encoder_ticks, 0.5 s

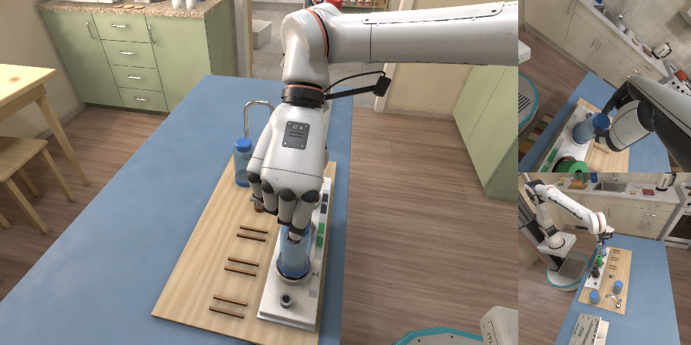R joints 19 20 81 -2 112 -149, 581 -50 192, 1 0 -100, -1 100 0, 20, tips 21 40 177, 21 97 178, 10 64 89, -14 61 79, -31 59 72. Torso joints 366. Base. Camera 543 294 606, 22 -72 -66, -96 -28 -2
2262,2280,2967,2027,3324,354,20,21,40,177,21,97,178,10,64,89,-14,61,79,-31,59,72,366,0,0,2048

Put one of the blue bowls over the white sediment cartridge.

2262,2283,2973,2033,3313,354,5,22,50,174,23,87,176,10,63,90,-14,62,79,-31,59,72,366,0,0,2048
